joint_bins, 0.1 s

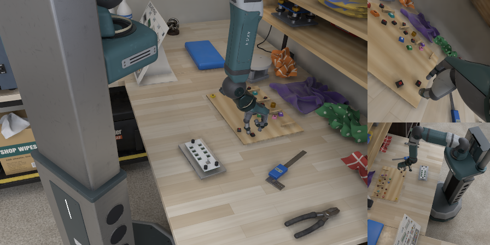R joints 33 79 103 -39 -2, 470 -248 46, -1 -2 -100, 85 -52 0, 18, tips 15 24 124, 15 70 125, 6 43 74. Torso joints 860. Base. Camera -430 -616 761, 64 49 -59, 62 -79 2

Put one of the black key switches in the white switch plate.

127 130 125 129 128 48 128 128 128 128 128 128 128 128 128 128 128 128 128
